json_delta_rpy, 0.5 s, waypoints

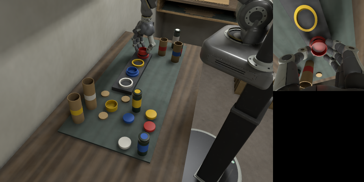R 568 3 89, 1 0 -100, 100 -6 1, 52, tips 0 -37 175, 30 30 177, 0 39 178, -30 30 177. Base. Camera -108 875 720, 47 -58 -67, -75 -67 5

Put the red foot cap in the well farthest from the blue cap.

{"arm": {"position": {"x": -1.3, "y": 0.6, "z": -2.2}, "rotation": {"roll": -0.3, "pitch": -0.4, "yaw": -0.5}, "grip": 0.24, "thumb": {"thumb_x": 0.0, "thumb_y": 6.0, "thumb_z": -1.2}, "index": {"index_x": 0.0, "index_y": -0.2, "index_z": 0.0}, "middle": {"middle_x": 0.0, "middle_y": -9.8, "middle_z": -1.9}, "ring": {"ring_x": 0.0, "ring_y": -0.2, "ring_z": 0.0}}}
